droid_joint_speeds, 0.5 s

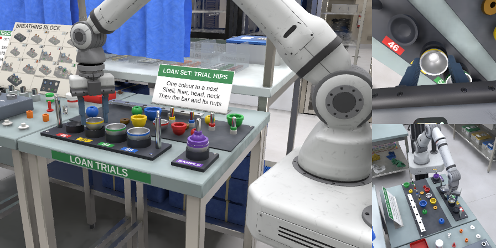R joints -15 41 85 0 53 45, 652 153 52, 0 0 -100, -51 -86 0, 48. Torso joints 421. Camera -105 752 359, 57 -76 -32, -80 -60 2

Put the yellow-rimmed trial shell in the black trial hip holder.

[0.00, 0.02, 0.00, 0.00, -0.02, 0.00, 0.61, 0.000]
